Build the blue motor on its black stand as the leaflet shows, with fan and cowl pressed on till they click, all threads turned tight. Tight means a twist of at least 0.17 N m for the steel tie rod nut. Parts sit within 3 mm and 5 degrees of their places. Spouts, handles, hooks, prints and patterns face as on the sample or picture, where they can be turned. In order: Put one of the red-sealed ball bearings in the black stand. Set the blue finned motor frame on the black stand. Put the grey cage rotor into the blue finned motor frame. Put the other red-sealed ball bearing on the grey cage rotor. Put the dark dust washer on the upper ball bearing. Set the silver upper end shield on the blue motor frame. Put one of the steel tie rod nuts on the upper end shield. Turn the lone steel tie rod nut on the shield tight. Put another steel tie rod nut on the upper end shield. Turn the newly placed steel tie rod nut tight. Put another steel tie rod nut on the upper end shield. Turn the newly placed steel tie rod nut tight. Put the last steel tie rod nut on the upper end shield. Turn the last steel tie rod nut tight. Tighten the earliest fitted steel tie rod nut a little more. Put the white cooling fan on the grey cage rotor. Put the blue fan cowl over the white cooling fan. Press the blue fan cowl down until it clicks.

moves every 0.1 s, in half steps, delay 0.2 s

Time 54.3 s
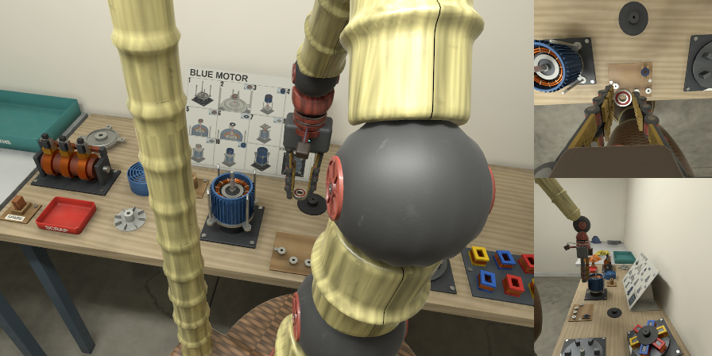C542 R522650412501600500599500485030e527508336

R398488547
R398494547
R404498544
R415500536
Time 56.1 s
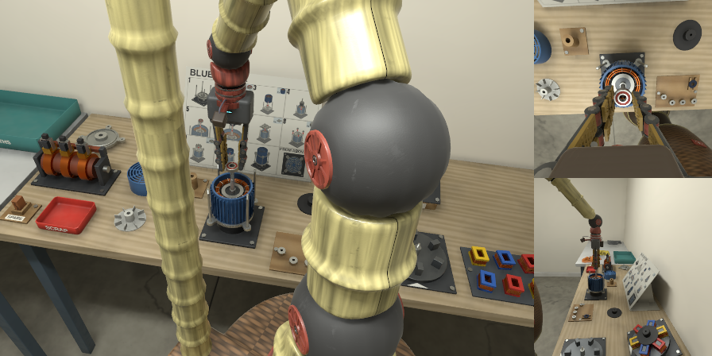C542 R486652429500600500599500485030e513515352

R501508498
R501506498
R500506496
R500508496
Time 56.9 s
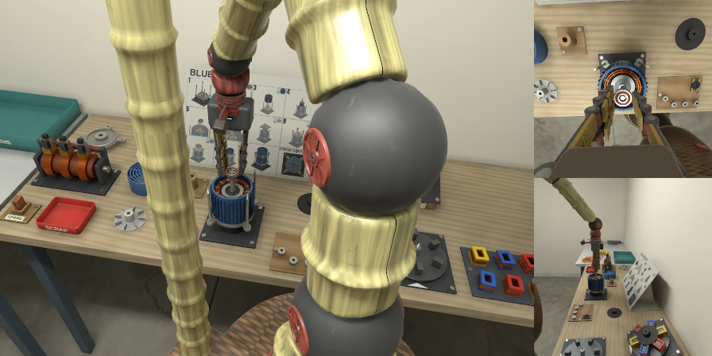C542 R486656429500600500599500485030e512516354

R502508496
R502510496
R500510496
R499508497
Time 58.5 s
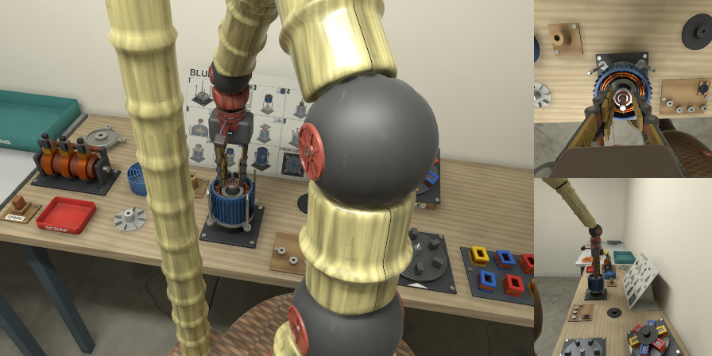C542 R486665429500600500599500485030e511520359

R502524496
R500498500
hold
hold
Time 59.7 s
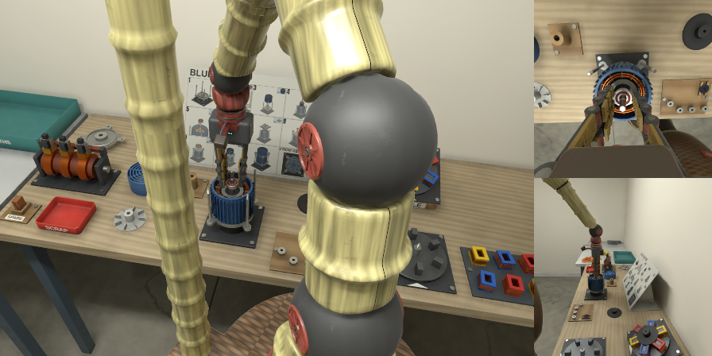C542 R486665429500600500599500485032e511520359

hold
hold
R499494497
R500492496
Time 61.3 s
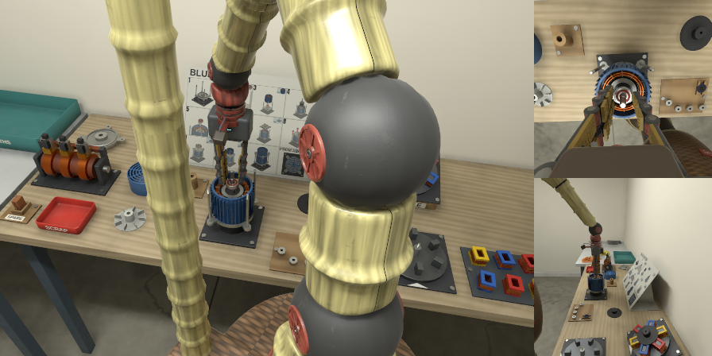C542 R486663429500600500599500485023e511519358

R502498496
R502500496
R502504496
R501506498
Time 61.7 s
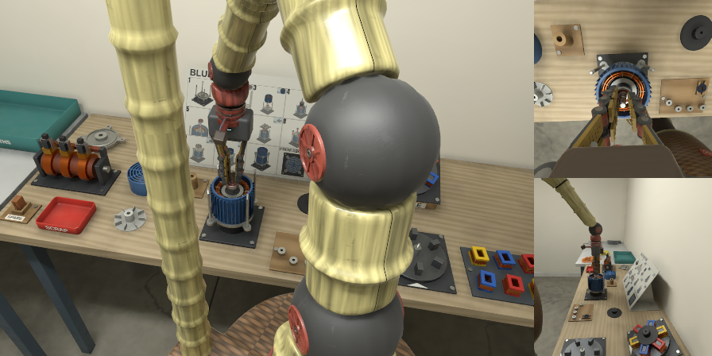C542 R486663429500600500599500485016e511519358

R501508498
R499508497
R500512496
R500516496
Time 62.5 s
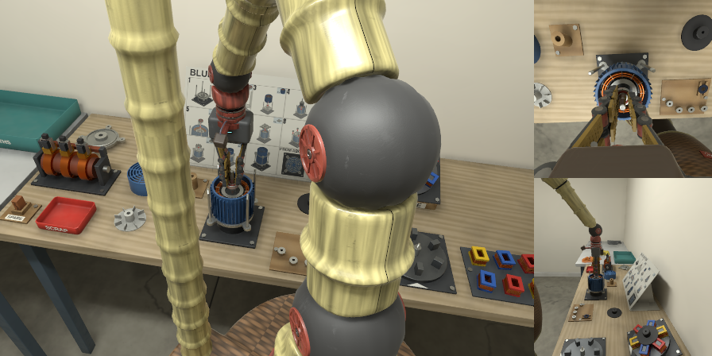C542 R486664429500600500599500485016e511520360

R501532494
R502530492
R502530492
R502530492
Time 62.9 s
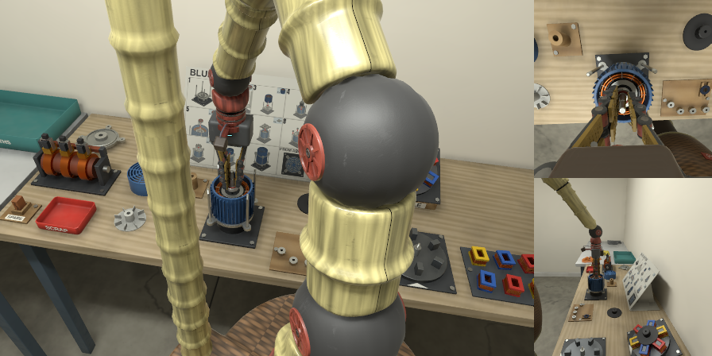C542 R486667429500600500599500485016e510521361

R503534490
hold
R500498500
R501498498
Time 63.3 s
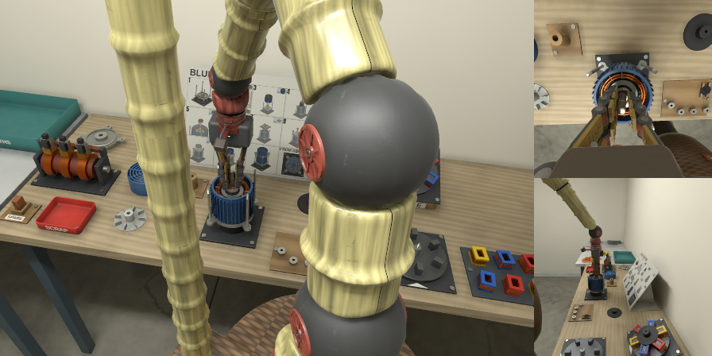C542 R486667429500600501599500485016e510522361

hold
hold
hold
hold
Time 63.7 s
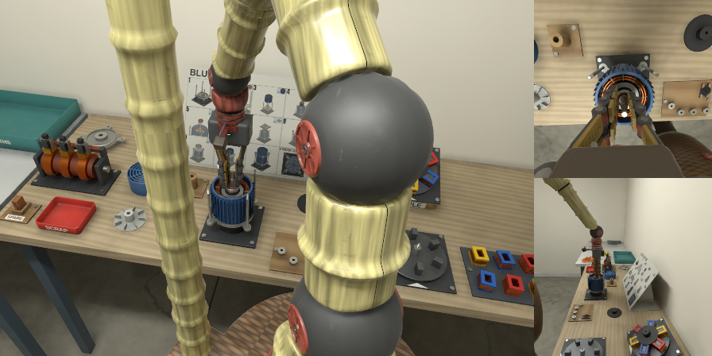C542 R486667430500600500599500485016e510521361

R502488492
R501472494
R500448496
R502428496500500500524
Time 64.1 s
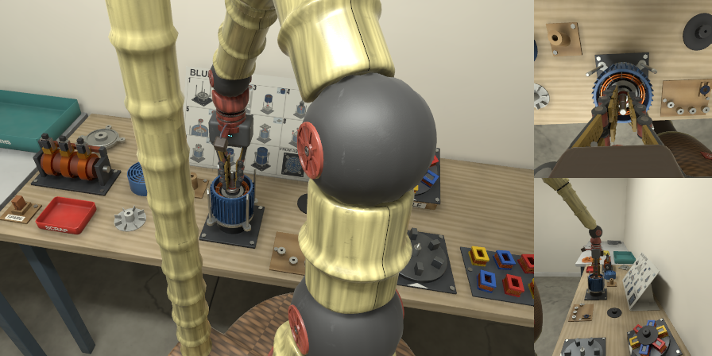C542 R486666429500600500599500485016e510521360

R516410491
R537406486
R568432475
R595464467
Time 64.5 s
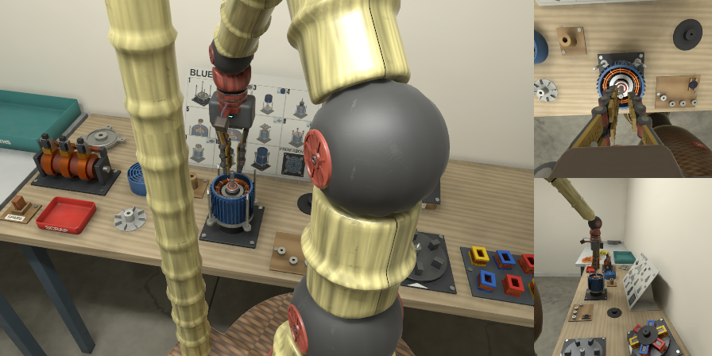C542 R489649428500600501599500485018e515513349

R612490460
R616496462
R615502459
R612506460
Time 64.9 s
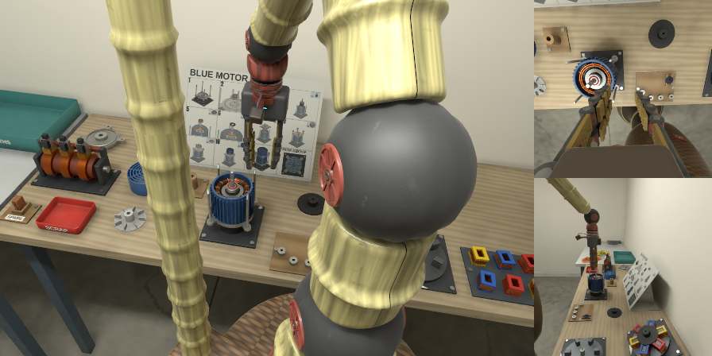C542 R510645421499600500599501485040e524509341

R611518462
R606534463
R595560467
R578580473
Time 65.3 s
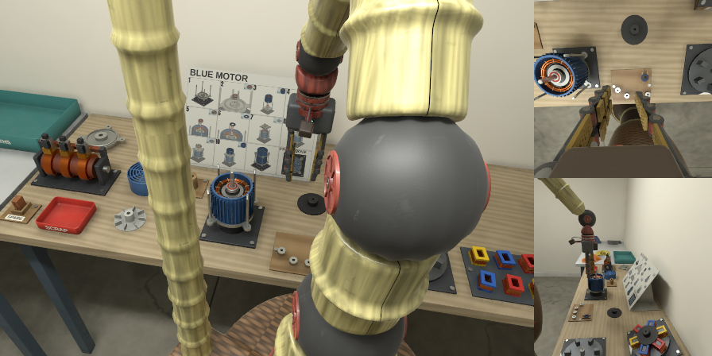C542 R532648414499600500599501485040e530508337

R556598480
R537608486
R521608491
R508600493
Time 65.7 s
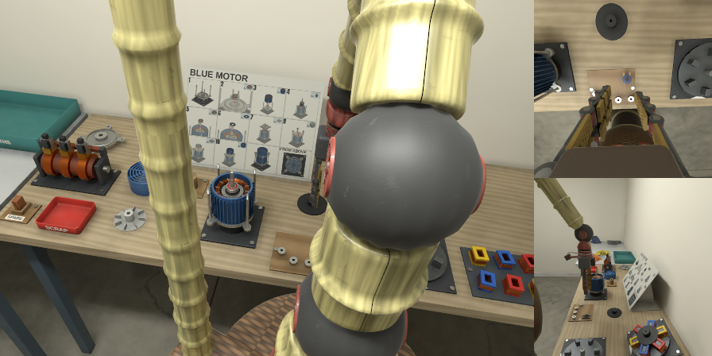C542 R544667411499600500599501485040e535514348

R503582495
R502564496
R502542496
R502526496
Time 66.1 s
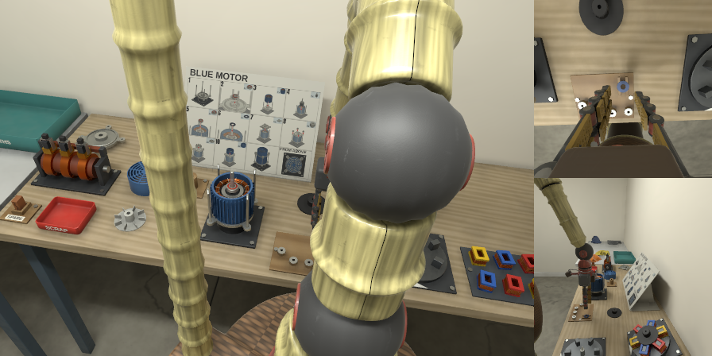C542 R545685410500600499599500485040e538523360

hold
hold
hold
hold
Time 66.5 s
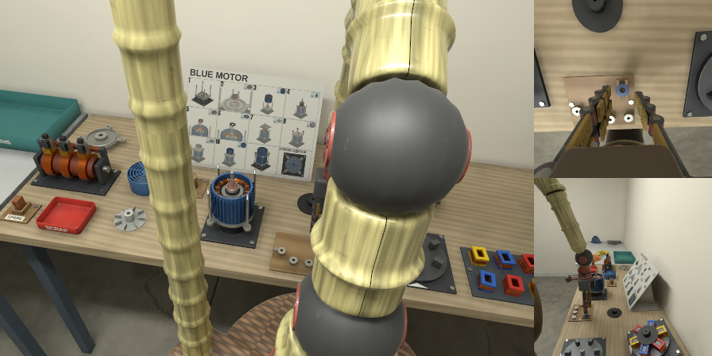C542 R545689410500600500599500485040e538526362

R499506497
R499516497
R499530497
R499538497
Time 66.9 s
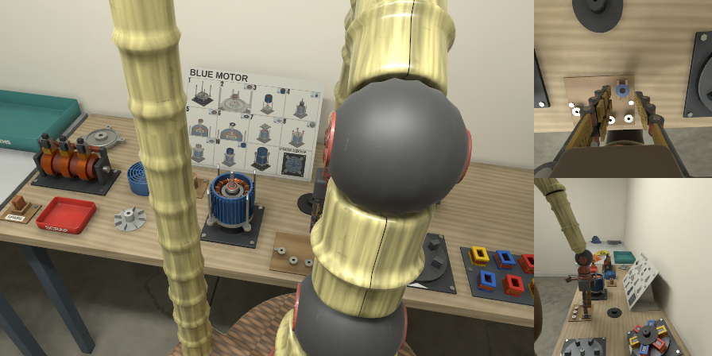C542 R545690410500600500599500485040e538527364

R500536496
R499526497
R501516498
R500512496
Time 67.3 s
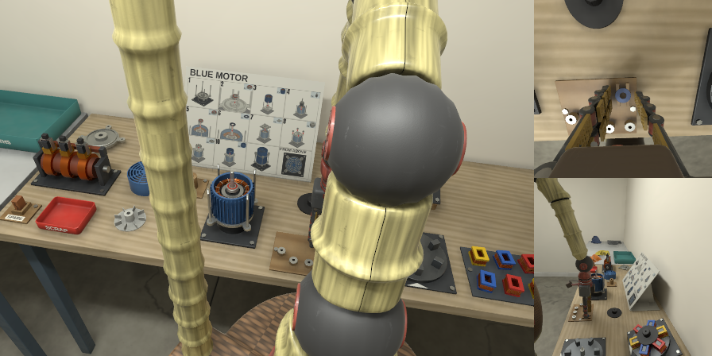C542 R545698410500600500599500485040e539532369

hold
hold
hold
R501498498500500500476
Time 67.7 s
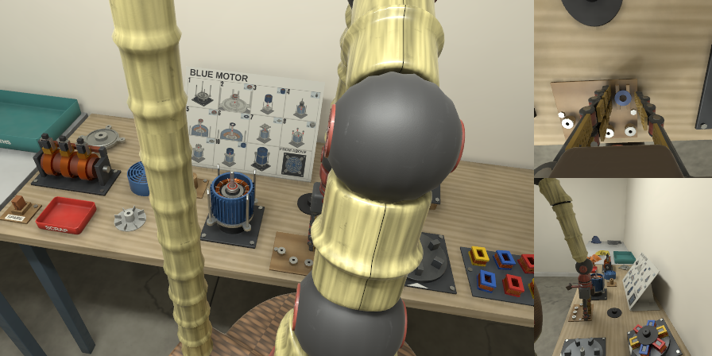C542 R545700410500600500599500485040e539533370

hold
hold
hold
hold
hold
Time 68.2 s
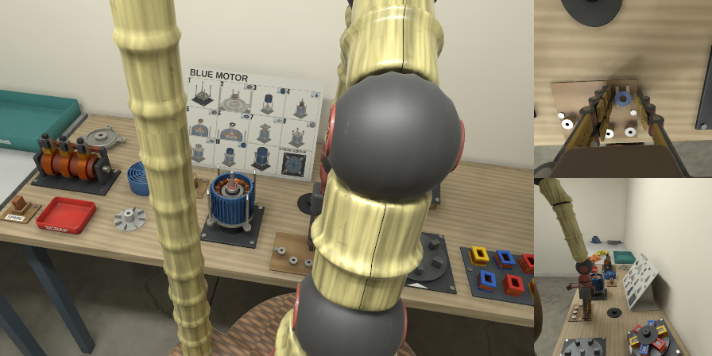C542 R545700410500600500599500485035e539533370

hold
hold
hold
hold
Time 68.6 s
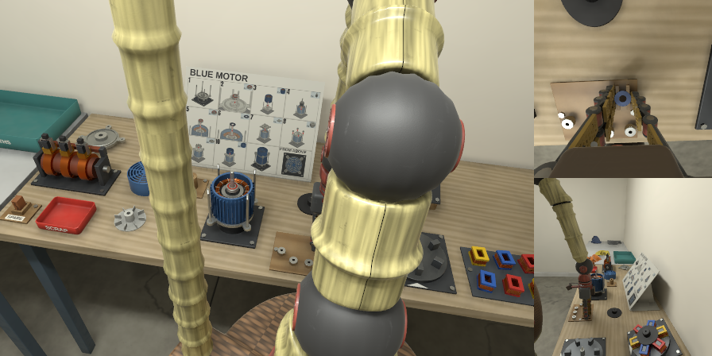C542 R545700410500600500599500485027e539533370

hold
hold
hold
hold
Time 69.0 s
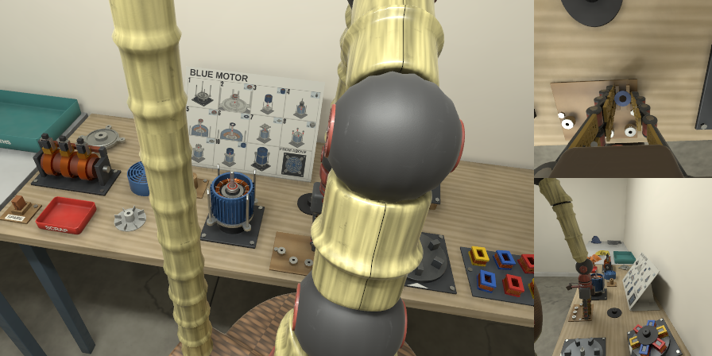C542 R545700410500600500599500485026e539533370

R499486497
R499474497
R501452498
R502434496
R501410498
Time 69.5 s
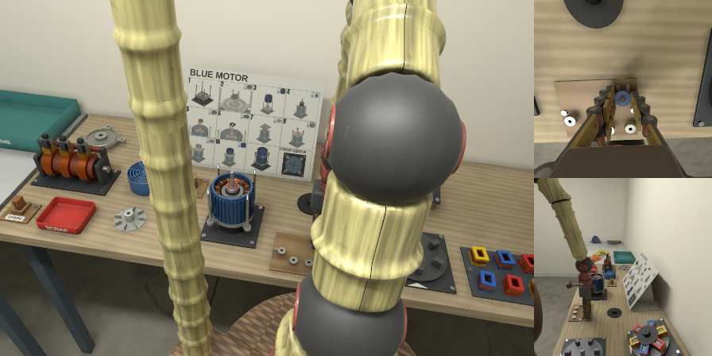C542 R544695410500600500599500485026e539530367

R500394496
R498384499
R494384499
R482390504
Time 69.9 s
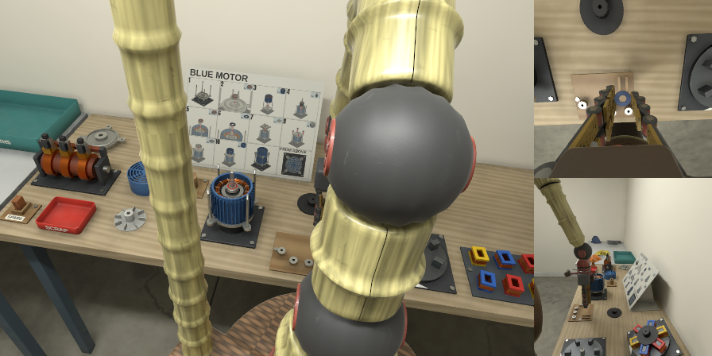C542 R544675410500600501599500485026e536518352

R465396511
R442410519
R421428526
R404452531
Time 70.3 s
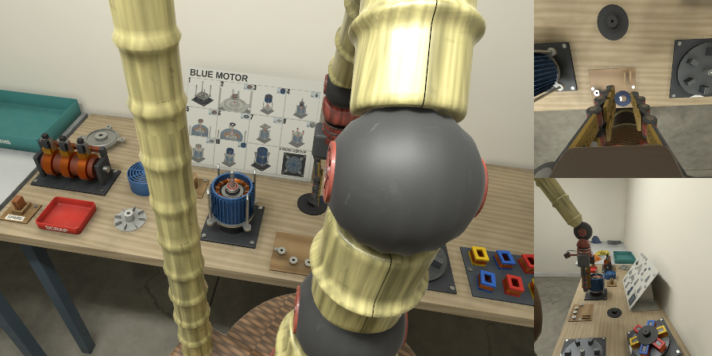C542 R538655412500600500599500485026e532509339

R396474533
R394488534
R391494535
R391498535
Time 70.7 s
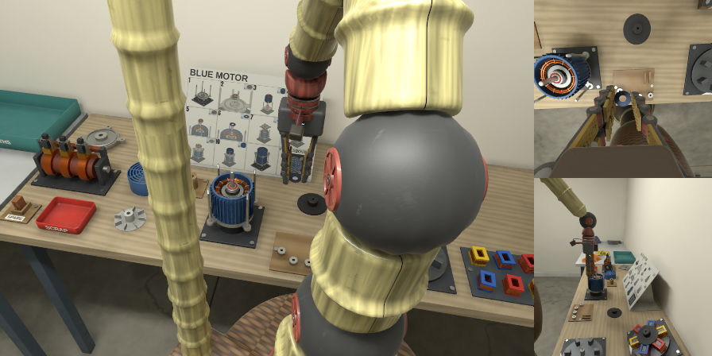C542 R520649418501600500599499485026e527509339

R394500534
R403500530
R413502526
R435510520
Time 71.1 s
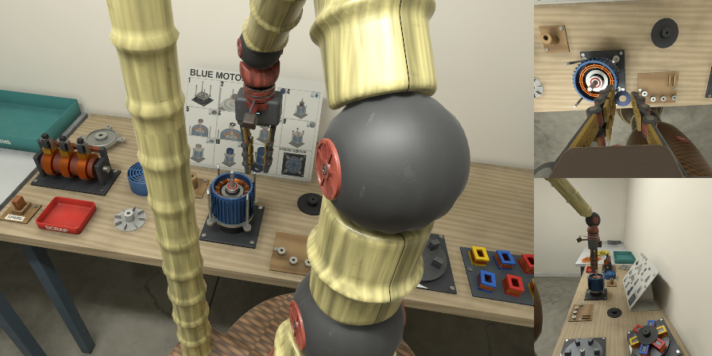C542 R497649426501600500599499485026e518512348

R455520512
R477522506
R491518500
hold
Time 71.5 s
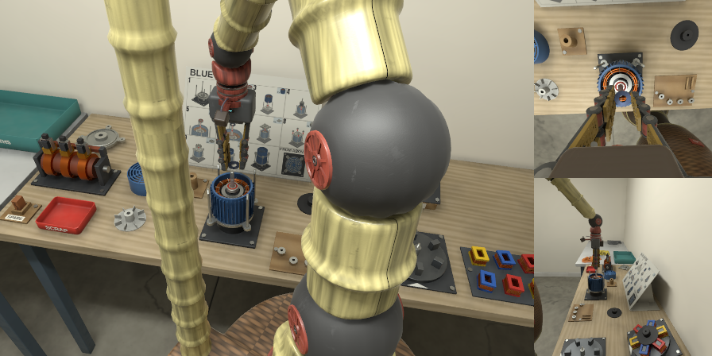C542 R486652429501600500599499485026e513515353

R499500497
hold
hold
hold
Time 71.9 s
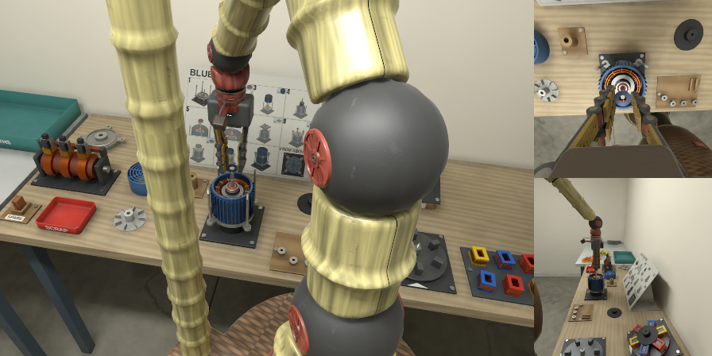C542 R486654429500600500599500485026e513515353

hold
R502500496
R502506496
R502508496
R500508496
R500508496
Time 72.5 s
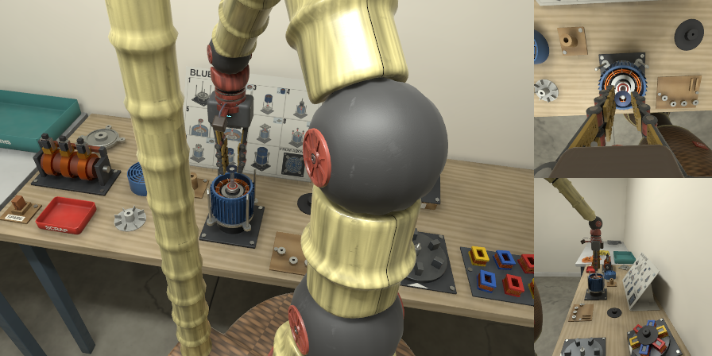C542 R486655429500600500599500485026e512516354

R500510496
R501508498
R501508498
R501508498
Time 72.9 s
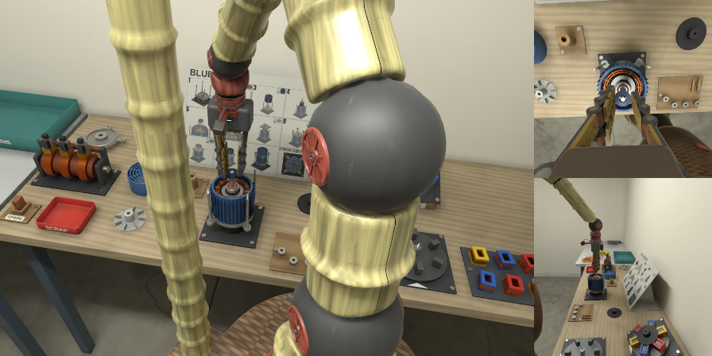C542 R486657429500600500599500485026e512517355

R502508496
R502508496
R500508496
R499508497
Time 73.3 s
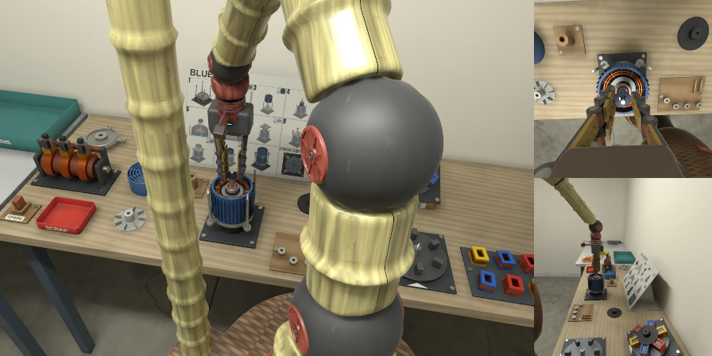C542 R486659429500600500599500485026e512518356

R499508497
R501508498
R502508496
R502508496
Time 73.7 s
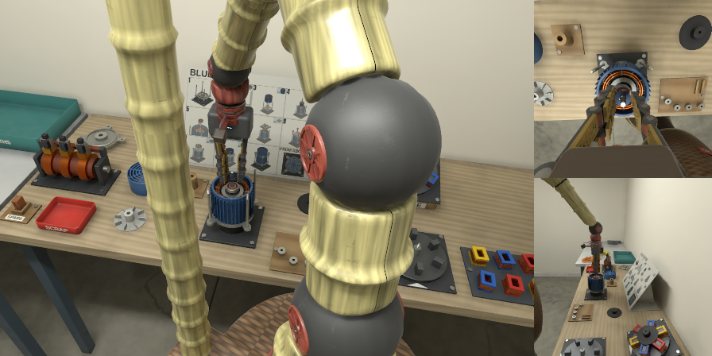C542 R486662429500600500599500485026e511519358

R502508496
R501508498
R501508498
R499508497
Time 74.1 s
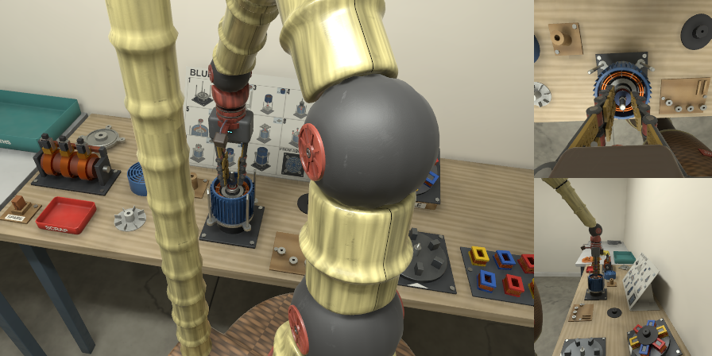C542 R486664429500600500599500485026e511520359

R499506497
hold
R502498496
hold
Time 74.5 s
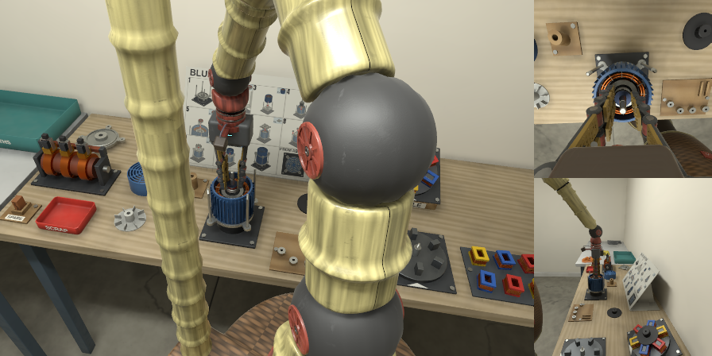C542 R486667429500600500599500485026e510521360

hold
R501498498500500500510
R501498498500500500508
hold
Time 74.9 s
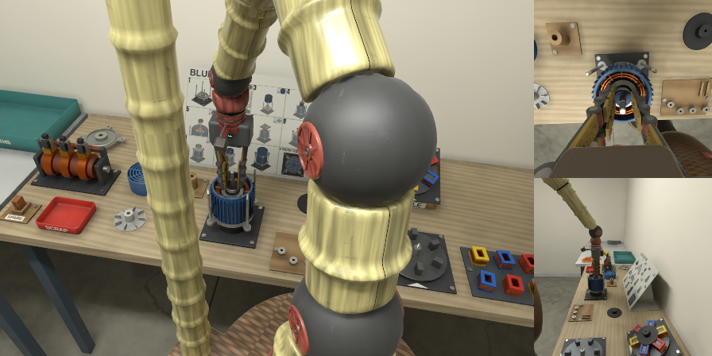C542 R486667429500600500599500485026e510521360

hold
hold
hold
R500496496
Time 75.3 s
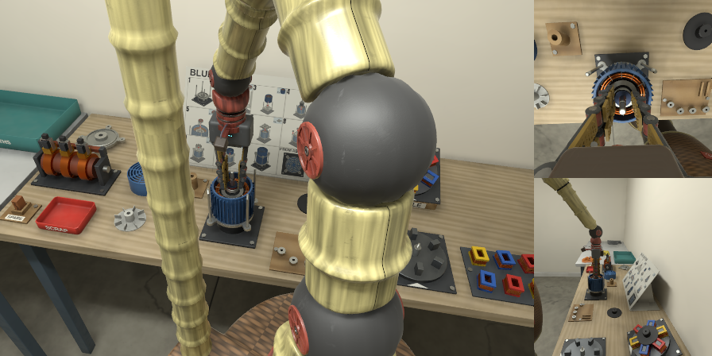C542 R486667429500600500599500485034e510521360

hold
hold
hold
hold
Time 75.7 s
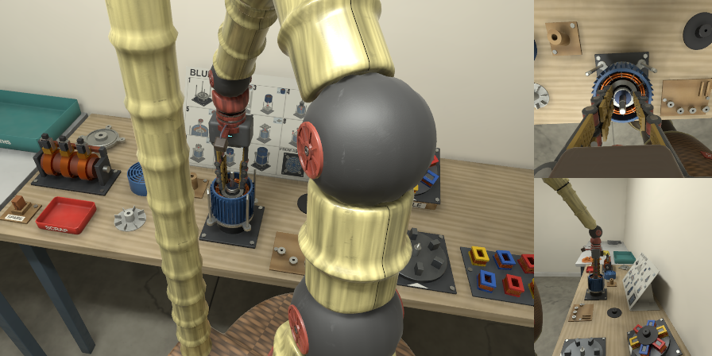C542 R486667429500600500599500485034e511521360

R501486498
R501472498
R501448498
R500434496
R500428496
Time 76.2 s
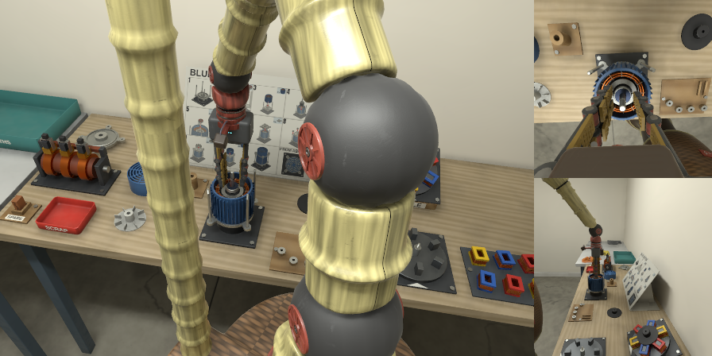C542 R486663429500600500599500485034e511520359

R500436496
R501452498
R500470500
R501486498
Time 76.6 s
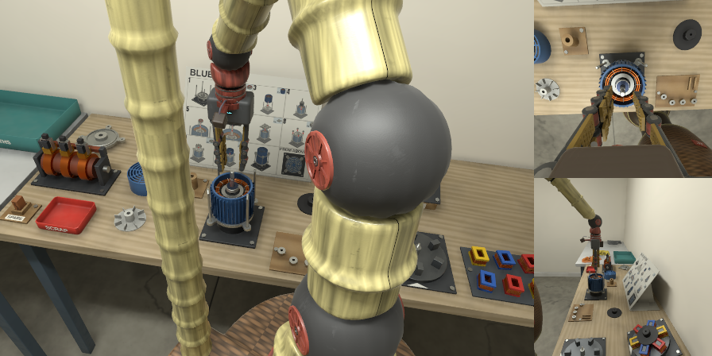C542 R486649429500600500599500485034e514514351

hold
hold
hold
B500501500
B498504500
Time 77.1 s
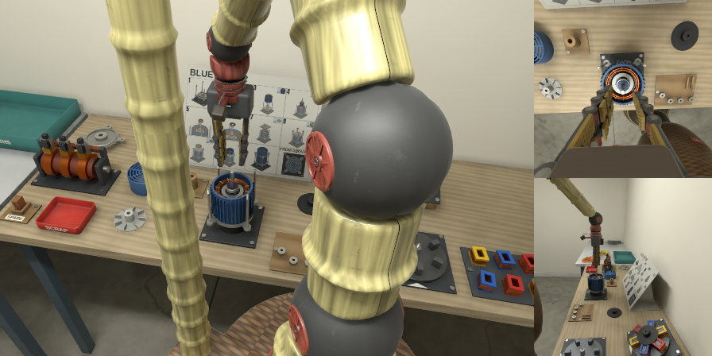C542 R486648429500600500599500485034e514513351

B496509500
B494515500
B492520500
B489524500
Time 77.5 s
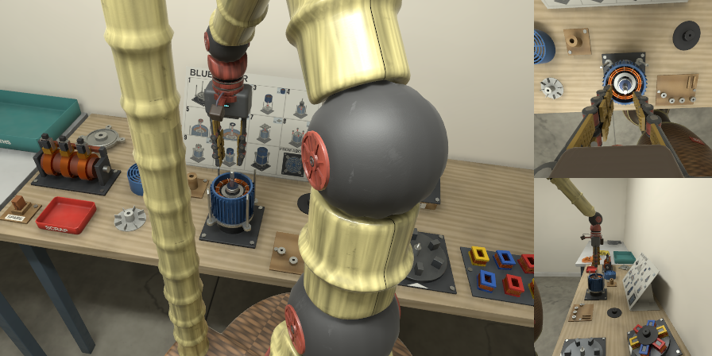C542 R483648429500600500599500485034e510514351

B488529500
B486533501
R502496496 B485537501
B483540500
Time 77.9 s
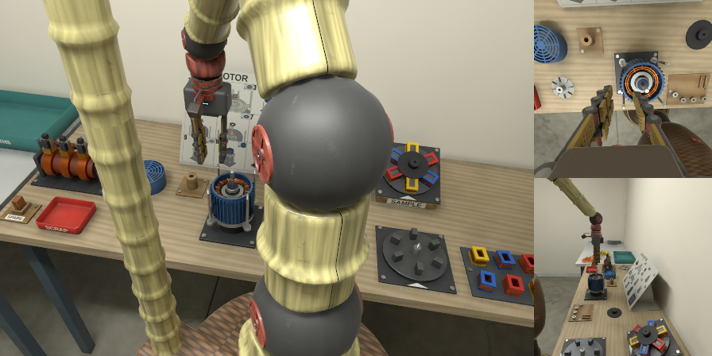C542 R470648431500600500599500485034e498513353

B482543500
B481545500
B480547501
B480548501
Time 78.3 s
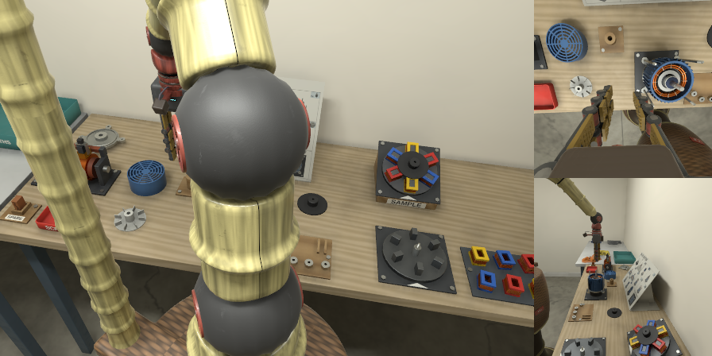C542 R452648434500600500599500485034e480513356

B479549501
B479549500
B479549500
B480547500
